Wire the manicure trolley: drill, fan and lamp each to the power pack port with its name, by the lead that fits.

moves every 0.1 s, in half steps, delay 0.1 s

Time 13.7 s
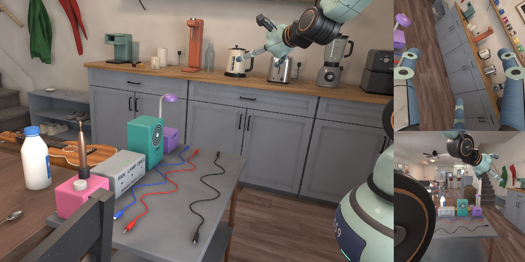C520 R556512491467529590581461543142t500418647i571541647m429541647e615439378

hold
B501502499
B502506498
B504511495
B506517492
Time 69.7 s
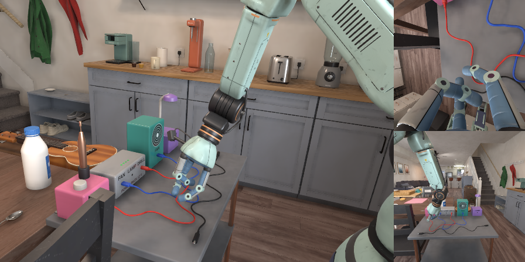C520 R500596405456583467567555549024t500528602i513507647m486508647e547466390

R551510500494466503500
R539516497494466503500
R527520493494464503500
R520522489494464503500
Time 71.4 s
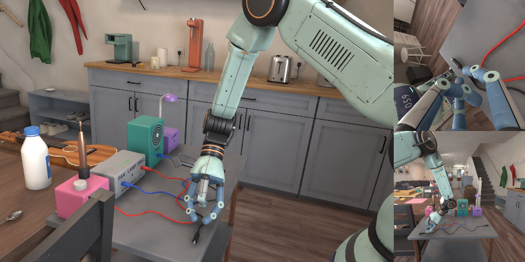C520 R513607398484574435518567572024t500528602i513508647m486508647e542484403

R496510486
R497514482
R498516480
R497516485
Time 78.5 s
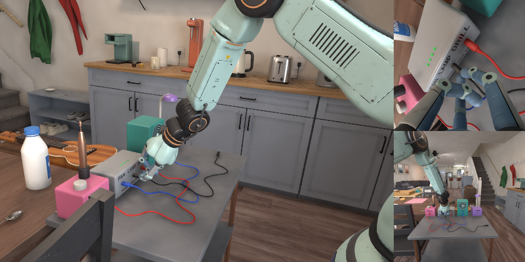C520 R470603442444581518577559475016t500528602i508507645m494507645e536480394

R478496506
R474496508i488492492m514491491
R473496510
R474498508
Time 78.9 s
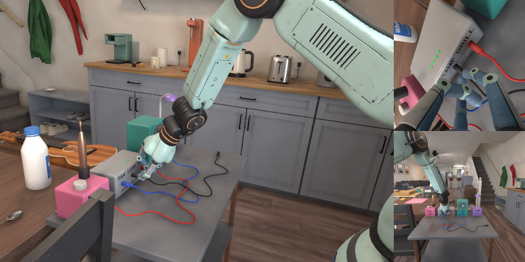C520 R468602443445581518577558474021t500528602i507511646m493511646e535481393

hold
hold
hold
R485504505
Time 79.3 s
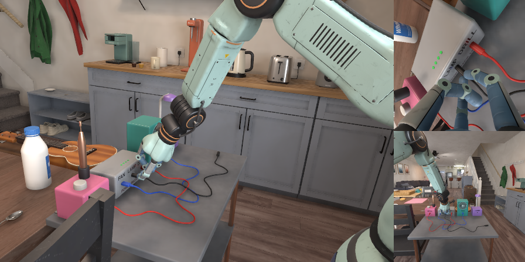C520 R468602443445582518577558474024t500528602i508514646m493514646e535481393

R494506503
R497508501
R500506500
R502506501
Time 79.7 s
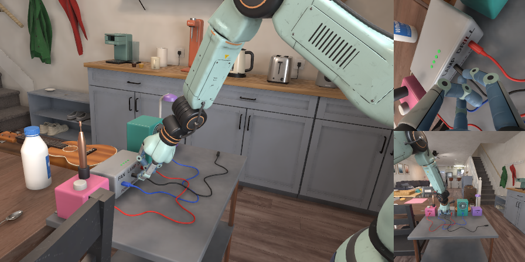C520 R469603442445581518577558474019t500528602i508510645m493510646e535481393

R502504501501500503500
R500502500i488495493m514494492
Rm514496492
Ri488497493
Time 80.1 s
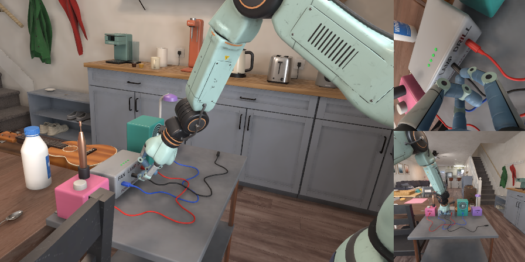C520 R470604442444581518577559475015t500528602i508505645m493505645e535481394

hold
Ri504503499m497502499
Ri512507498m488507498
hold
Ri509504500m489506500
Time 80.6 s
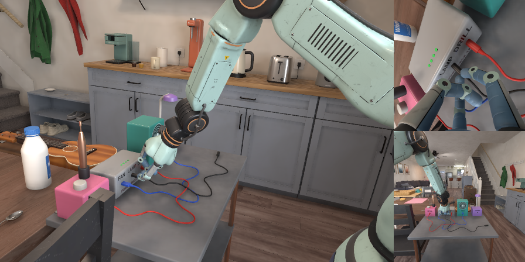C520 R469603442443580518576559475019t500528602i511507643m491506644e535481394

Ri500499503m499500503
Ri496497503m503497503
Rm505496502
Ri496498501
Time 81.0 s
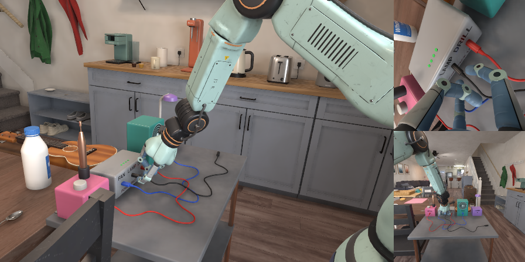C520 R469603442443580518576559475029t500528602i517510645m483510646e535481394

hold
hold
hold
R512482495499506497500
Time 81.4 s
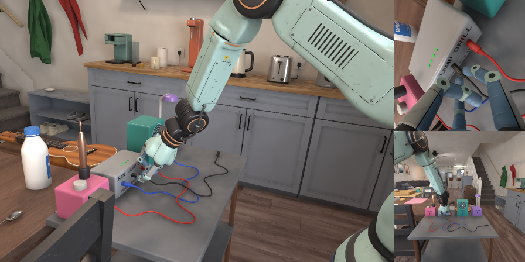C520 R469603442443580518576559475024t500528602i513508646m486508646e535481394

R526462494498514496500
R543454506496524495500
R554462522495532493500
R558478540496536491500
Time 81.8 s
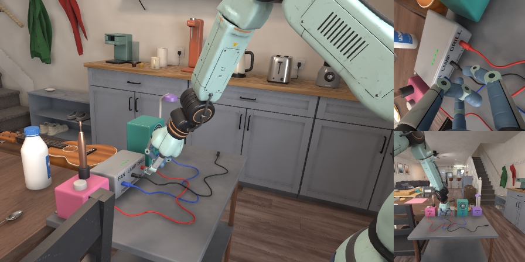C520 R477596443449582524574557463024t500528602i513508646m486508646e539474390

R557494554498538492500
R557504556499538495500
R558504559499536495500
R558502559500536496500
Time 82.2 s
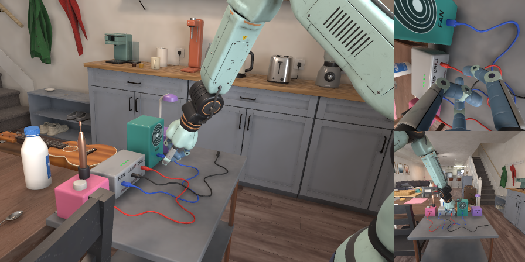C520 R490595455461585535563552442024t500528602i513508646m486508646e543471391

R558502559502538497500
R556502558502538497500
R557502561504538498500
R557502561505536499500
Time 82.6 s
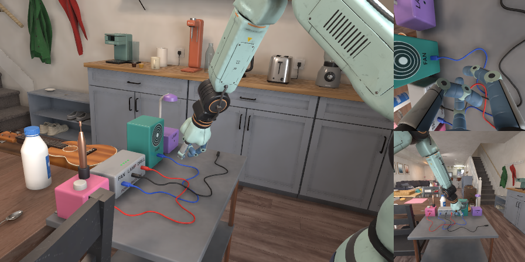C520 R503595468475586544545551427024t500528602i513508646m486508646e546472395

R557502561507536500500
R558502559510538499500
R555500560511536502500
R555504560511536502500
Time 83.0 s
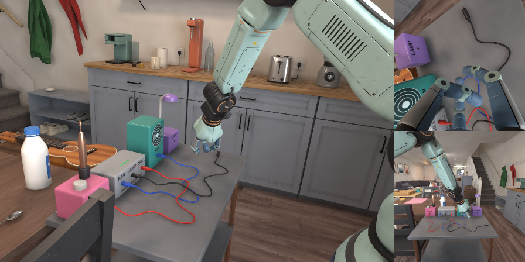C520 R517596482489584554524555420024t500528602i513508646m486508646e548474400

R555508560511536502500
R548518560512536503500
R539528557512532503500
R526536550511526502500
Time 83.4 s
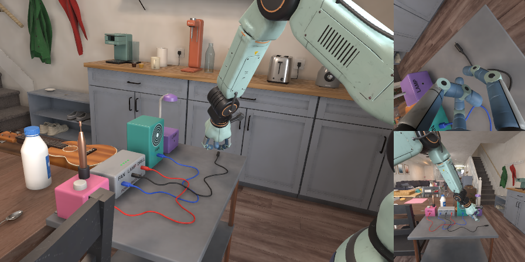C520 R529599495503579562501562421024t500528602i513508646m486508646e549480406

R515538541510522503500
R509532528508516502500
R503522518506510501500
R499512509
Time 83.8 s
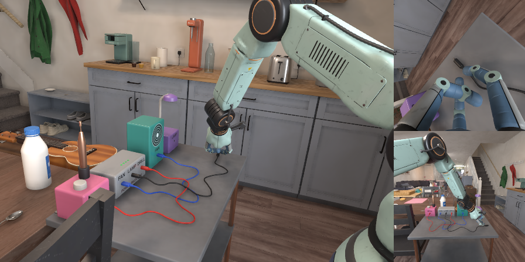C520 R533606503511575565488566426024t500528602i513508646m486508646e548491412

hold
hold
hold
R503508506
R504518514500502500500
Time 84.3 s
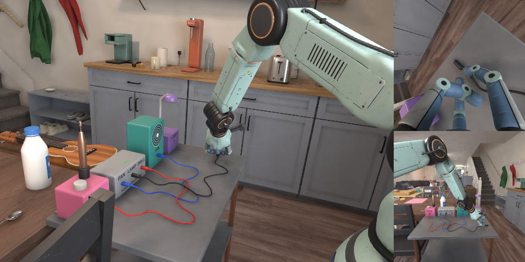C520 R532607504511574566488567427024t500528602i513508646m486508646e547493413

R503522515
R502520513
R502514508
R501510503
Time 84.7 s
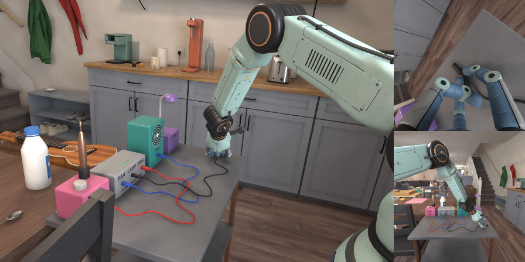C520 R533611507512575566487567427024t500528602i513508646m486508646e547497415

hold
Ri500500501m500500501
hold
hold
Ri481490490m518490491
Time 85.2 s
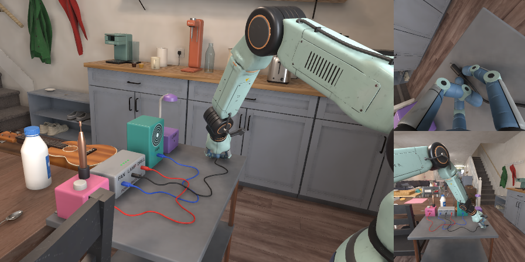C520 R533612507512574566487567427023t500528602i513507647m487507646e547498416

R501502503i478488487m521489487
R501500503
Ri484496491m516497491
Ri485500491m516500492
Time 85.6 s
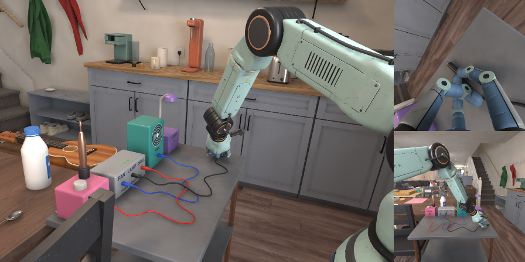C520 R533613508512575566487567427012t500528602i506499643m492499643e547498416

hold
hold
Ri484498491
hold
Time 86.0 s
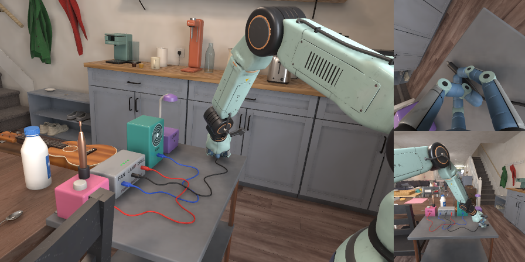C520 R533612508512574566487567427012t500528602i507500643m493500643e547498416

hold
R500490500498494499500
R500478500497484498500
R500468500495474497500
R497462501492468498500
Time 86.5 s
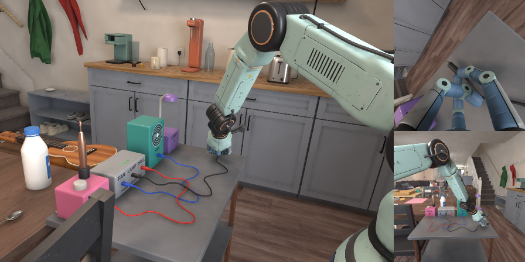C520 R533609507507575565494566425012t500528602i507500644m493500643e548496415

R494464503492464498500
R488468505495464497500
R482476503498464496500
R476482505498464496500
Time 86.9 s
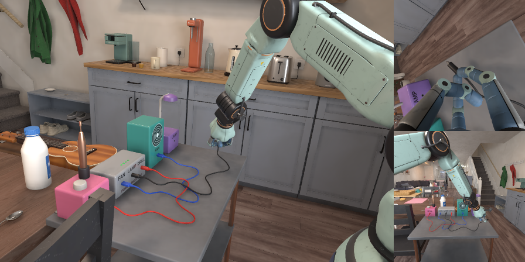C520 R531602508492578562516562423012t500528602i507500644m493500643e554488414

R474486506497464498500
R468490507497464498500
R465494508499464497500
R463498508502464497500
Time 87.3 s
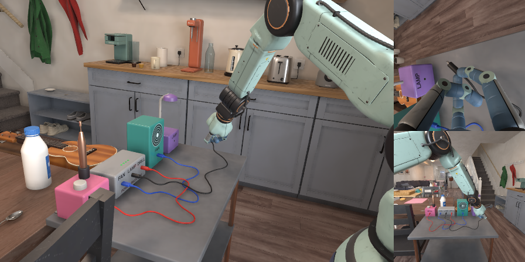C520 R524599509478580556538560429012t500528602i507500644m493500643e556487415

R463500508502464497500
R463500508501462498500
R464500509501462498500
R464504509502464497500
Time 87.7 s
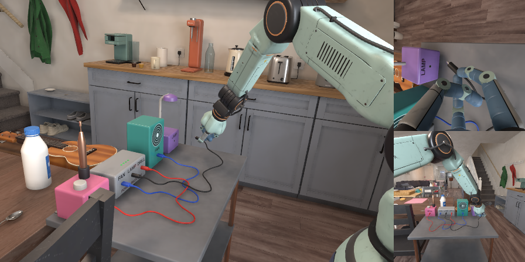C520 R515599510465580549558559444012t500528602i507500644m493500643e557491417

R465506508503464495500
R467508509505464496500
R469510510504466498500
R473514507504468498500
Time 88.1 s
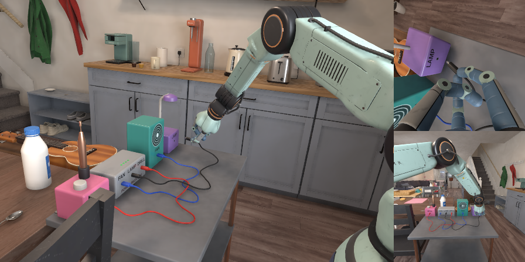C520 R508601512456581540573558463012t500528602i507500644m493500643e557497420

R477514508505472496500
R482512508504476498500
R486510504503482499500
R494506503503490499500
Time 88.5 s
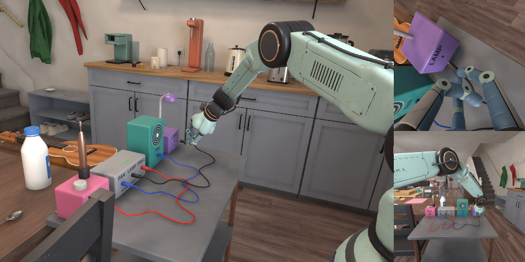C520 R503604513451581532580557480012t500528602i507500644m493500643e557505424

R496502502
hold
hold
hold
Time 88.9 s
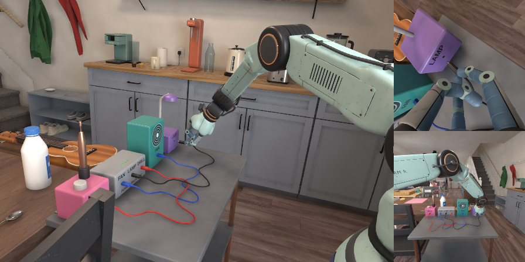C520 R502604514450581532581557483012t500528602i507500644m493500643e557507424

R493500505
R485500510
R483500509
R487500506502500501500
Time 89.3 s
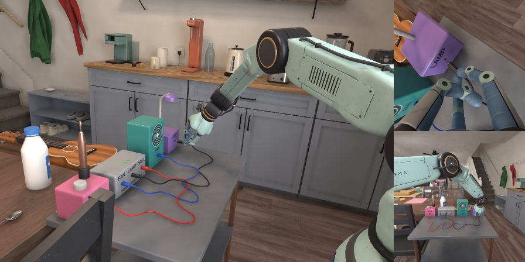C520 R500605515450581532581557483012t500528602i507500644m493500643e556509425

hold
hold
R492496502498500499500
R485496505498500496500
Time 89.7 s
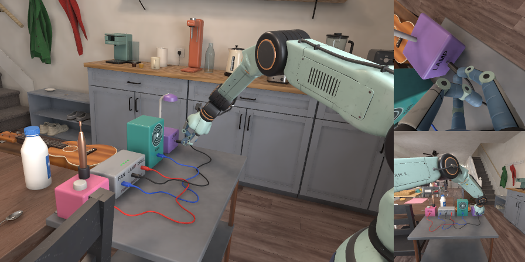C520 R499604515450580532581557483012t500528602i507500644m493500644e556510425

R483496506
R481496505
R478496506i484494490
R475496507i484492489m515492490
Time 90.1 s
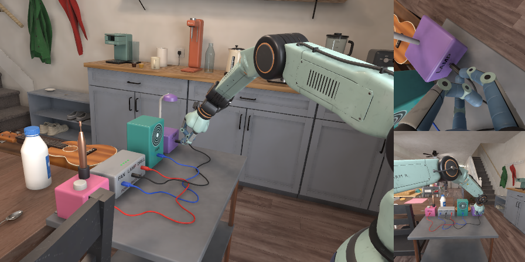C520 R497603516452582531582555483015t500528602i507505645m493506645e555512425

R474496506i484490488
R472496505i483491488m515490490
R472496505
R469496505
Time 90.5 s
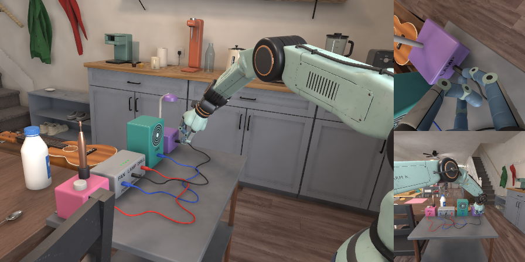C520 R496602517452582531582554482021t500528602i509510647m493512645e554513425

hold
hold
hold
hold
R485506503
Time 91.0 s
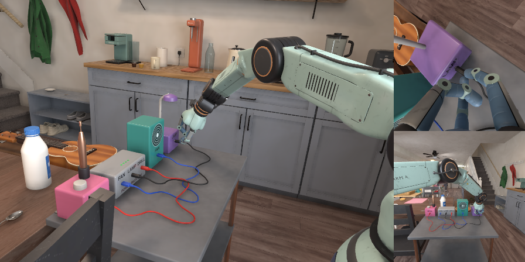C520 R495602517453582531582554482025t500528602i509514647m493515646e553514424

R493508500
R499510497
R502510497
R502508497
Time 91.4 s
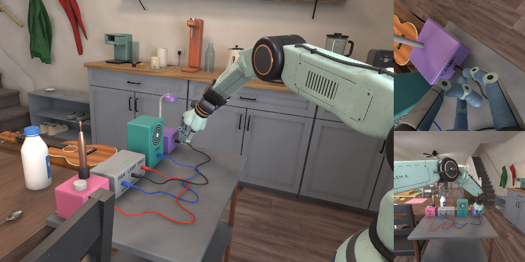C520 R496603516452582531582554482020t500528602i509509646m493510645e554513424

R501504498m515492490
Ri482494489m515495491
R497502501i483496490
hold
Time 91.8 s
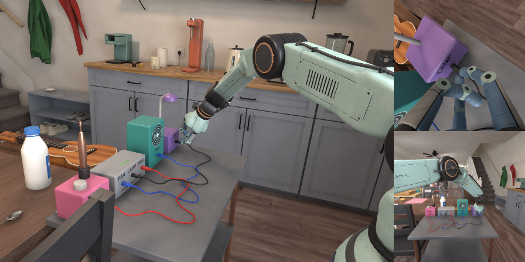C520 R497604516451582531582555483014t500528602i508504645m493505644e554512425

hold
Ri500501498m498502499
Ri512507498m488507498
Ri511506501m489506501
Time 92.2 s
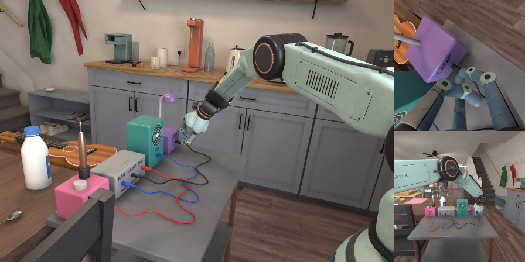C520 R497604516451581531581555483012t500528602i506503644m495504643e554512425

Ri506503503m494503503
Ri499500503m500499503
Rm502498502
hold
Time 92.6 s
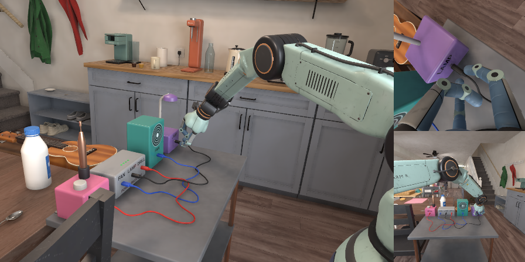C520 R497604516451581531581555483027t500528602i516509646m485509645e554512425

hold
hold
R500502500
R499504502
R501506503
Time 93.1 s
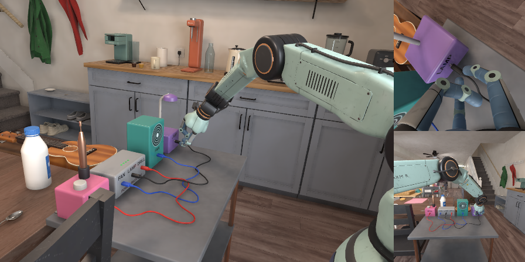C520 R497604516451581531581555483024t500528602i514508646m487508646e554512425

R501508503
R501508503
R499506502
hold
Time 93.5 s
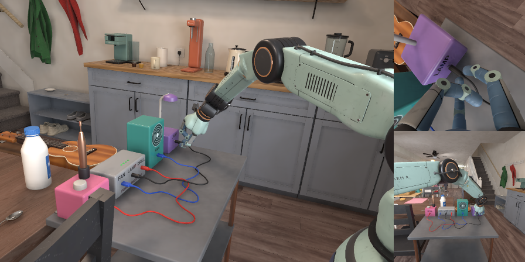C520 R497606517451582531581555483024t500528602i514508646m487508646e555514425

hold
hold
Ri484491492m515491492
hold
Ri486492492m518489490
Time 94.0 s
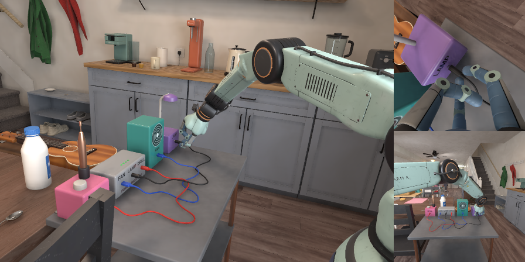C520 R497606517451581531581555483020t500528602i511506645m489507645e554514425

Ri479490487m521489487
Ri478491486
R496498502m519491487
Ri479494487m520492487
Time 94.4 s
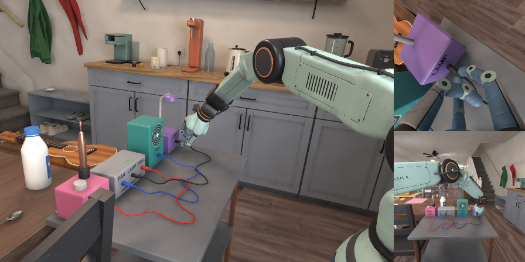C520 R497606517451582531582555483014t500528602i509501644m491502644e555514425

Rm520493487
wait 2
R490496501
R485494503
R480494502
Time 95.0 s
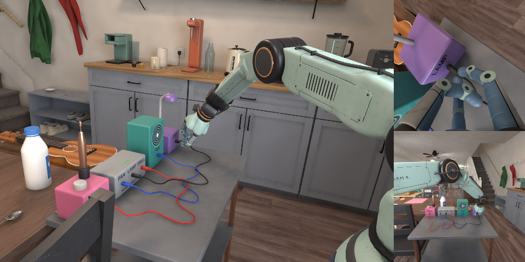C520 R497606517451582531582555483015t500528602i508501644m491502644e555514425

R476494502
R473494503
R470494504
R472496505
